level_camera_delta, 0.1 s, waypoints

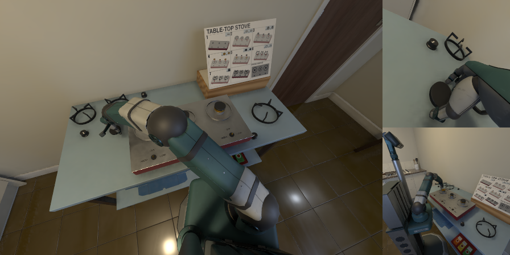R -426 643 405, 0 100 0, -84 -1 54, 45, tips 15 6 124, 15 88 125, 6 44 74. Base. Camera 658, 0 84 54, 100 0 0

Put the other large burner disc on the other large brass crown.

R500500500500500500489t500511500i500489500m500500500 B500500500
